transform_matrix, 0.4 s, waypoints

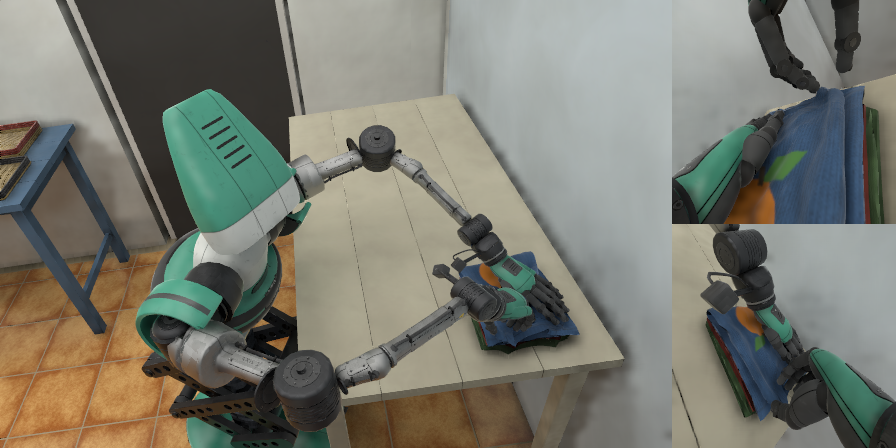R 662 48 883, 4 5 -100, 61 79 7, 23, tips 15 28 124, 21 66 125, 4 65 125, -12 66 122, -27 68 109. L 705 163 802, 18 -10 -98, -87 45 -20, 30, tips 55 -104 74, 27 -144 97, 4 -153 101, -18 -145 97, -40 -122 85. Base. Camera 606 -648 1751, -29 71 -65, 95 29 -11
right matrix: -0.790 0.612 0.040 0.662 0.614 0.788 0.054 0.048 0.001 0.067 -0.998 0.883; gripper: 0.023; thumb: 0.015 0.028 0.124; index: 0.021 0.066 0.125; middle: 0.004 0.065 0.125; ring: -0.012 0.066 0.122; little: -0.027 0.068 0.109
left matrix: -0.456 -0.871 0.181 0.705 -0.890 0.446 -0.097 0.163 0.004 -0.205 -0.979 0.802; gripper: 0.030; thumb: 0.055 -0.104 0.074; index: 0.027 -0.144 0.097; middle: 0.004 -0.153 0.101; ring: -0.018 -0.145 0.097; little: -0.040 -0.122 0.085
base: 0.000 0.000 0.000

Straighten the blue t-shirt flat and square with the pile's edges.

right matrix: -0.783 0.611 0.117 0.660 0.622 0.768 0.151 0.023 0.002 0.191 -0.982 0.899; gripper: 0.022; middle: 0.004 0.066 0.125; ring: -0.012 0.067 0.121; little: -0.028 0.068 0.110
left matrix: -0.472 -0.863 0.181 0.707 -0.882 0.463 -0.092 0.164 -0.004 -0.203 -0.979 0.818; gripper: 0.029; index: 0.028 -0.144 0.096
